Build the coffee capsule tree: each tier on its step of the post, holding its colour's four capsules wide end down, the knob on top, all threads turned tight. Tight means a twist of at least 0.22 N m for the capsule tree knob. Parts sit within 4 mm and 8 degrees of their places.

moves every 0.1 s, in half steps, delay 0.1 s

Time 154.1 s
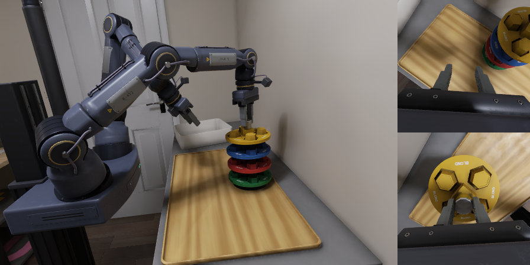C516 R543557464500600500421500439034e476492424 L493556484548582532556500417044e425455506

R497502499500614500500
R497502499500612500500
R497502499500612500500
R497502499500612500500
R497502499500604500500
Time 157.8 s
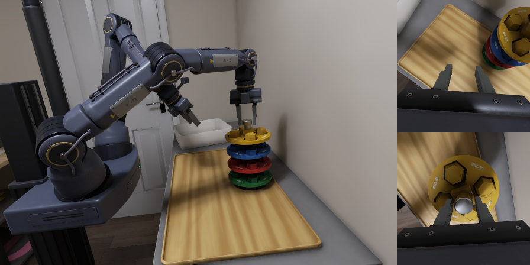C516 R543557464500600500600500497042e480495417 L493556484548582532556500417044e425455506

R497498499500396500500
R497498499500394500500
R497498499500402500500
R497498499500438500500
hold
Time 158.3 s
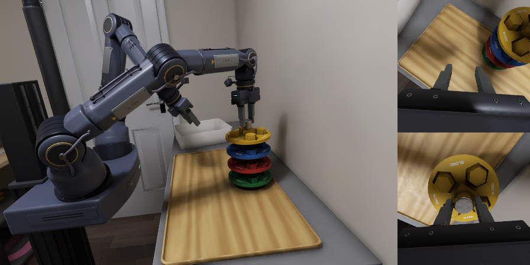C516 R543557464500600500569500573042e481496416 L493556484548582532556500417044e425455506

hold
hold
R497500499502500499484
hold
R497498499500500500500
hold
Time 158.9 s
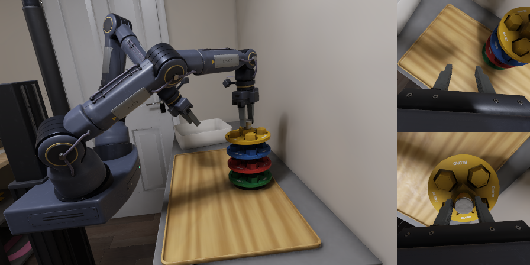C516 R543557464500600500568500574042e481496415 L493556484548582532556500417044e425455506

hold
hold
hold
hold
R497498499500524500500
R497498499500564500500e503502501
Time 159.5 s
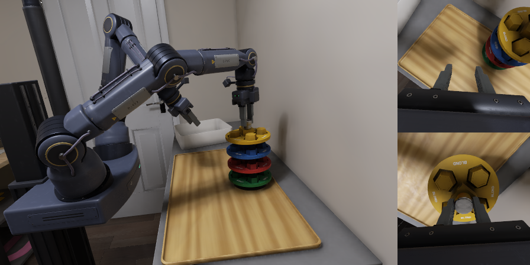C516 R543557464500600500569500572035e481496416 L493556484548582532556500417044e425455506

R497498499500594500500
R497500499500602500500
R497500499500606500500
R497500499500606500500
R497500499500604500500
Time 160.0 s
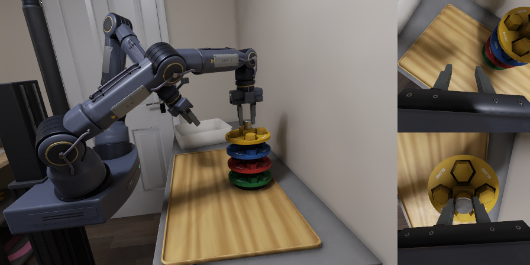C516 R543557464500600500600500493035e480495417 L493556484548582532556500417044e425455506

R497500499500602500500
R497500499500606500500
R497500499500606500500
R497500499500604500500
R497500499500604500500
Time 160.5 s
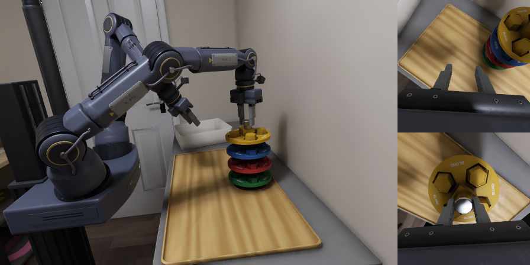C516 R543557464500600500551500414035e478493420 L493556484548582532556500417044e425455506

R497500499500604500500
R499500498500604500500
R499500498500604500500
R499500498500606500500
R499500498500604500500
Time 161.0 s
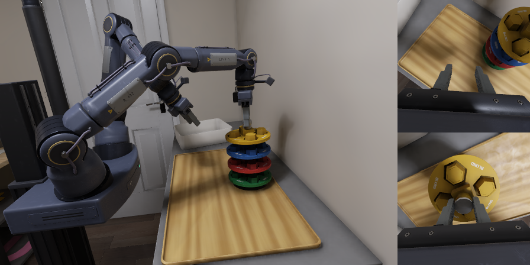C516 R543557464500600500458500409035e477492423 L493556484548582532556500417044e425455506

R499500498500604500500
R497500497500604500500
R497500497498604501500e498504507
R497500497498604501500
R497500497500604500500
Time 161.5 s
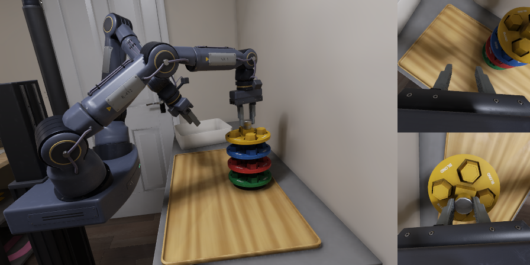C516 R543557464500600500404500473035e475492424 L493556484548582532556500417044e425455506

R497500497500604500500
R497500497500606500500
R497500497498582501500
R497500497498542501500
hold
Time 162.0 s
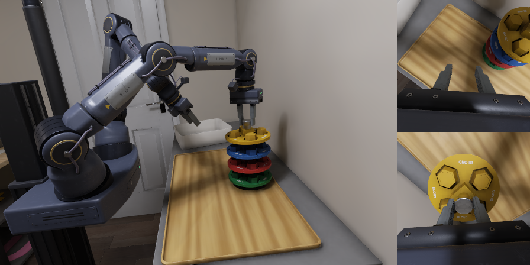C516 R543557464500600500420500560035e474491427 L493556484548582532556500417044e425455506

R497500497500500500500
hold
R497500497500500500510
R497500497500500500507
hold
hold
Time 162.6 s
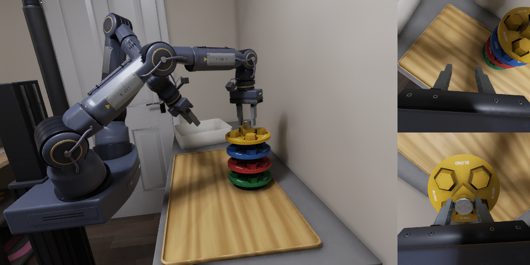C516 R543557464500600500423500564042e474491427 L493556484548582532556500417044e425455506

R498498501500476500500
R498498501500434500500
R497498499500404500500
R497498499500394500500
R497498499500396500500
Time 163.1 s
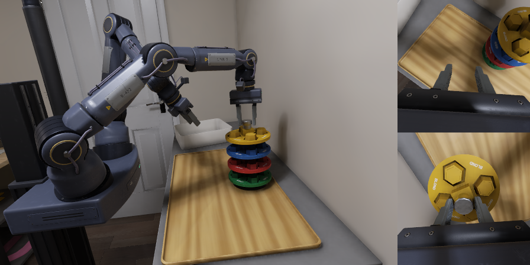C516 R543557464500600500400500508042e475492426 L493556484548582532556500417044e425455506

R497498499500394500500
R497498499500394500500
R497498497500392500500
R499498498500394500500
R497498499501392502500
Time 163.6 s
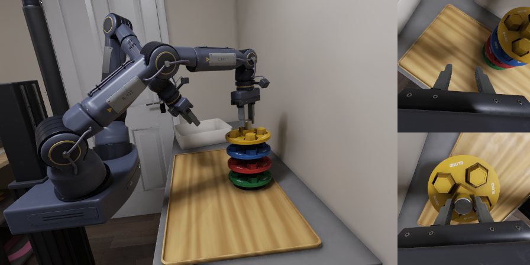C516 R543557464500600500431500427042e476492423 L493556484548582532556500417044e425455506

R497500499501394502500
R497500499500394500500
R497498499500394500500
R497498499500394500500
R497498499500394500500
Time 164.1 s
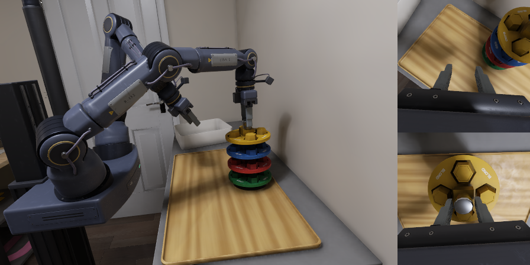C516 R543557464500600500531500405042e478493421 L493556484548582532556500417044e425455506

R497498499500392500500
R497498499500392500500
R497500499502394499500e510508486
R497500499500392500500
R497498499500394500500
